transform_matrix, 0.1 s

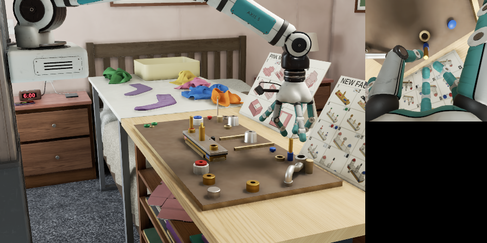R 711 -277 107, 0 0 -100, 100 -6 0, 30, tips 0 -22 146, 113 -37 129, 13 19 147, -14 18 146, -113 -37 129. Base. Camera 5 -1262 457, 34 90 -26, 93 -36 -2
matrix: 0.057 0.998 -0.003 0.711 0.998 -0.057 0.001 -0.277 0.001 -0.003 -1.000 0.107; gripper: 0.030; thumb: 0.000 -0.022 0.146; index: 0.113 -0.037 0.129; middle: 0.013 0.019 0.147; ring: -0.014 0.018 0.146; little: -0.113 -0.037 0.129
base: 0.000 0.000 0.000

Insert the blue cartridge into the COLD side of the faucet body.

matrix: 0.057 0.998 -0.003 0.711 0.998 -0.057 0.001 -0.278 0.001 -0.004 -1.000 0.101; thumb: 0.000 -0.023 0.146; middle: 0.014 0.019 0.146; ring: -0.014 0.019 0.146
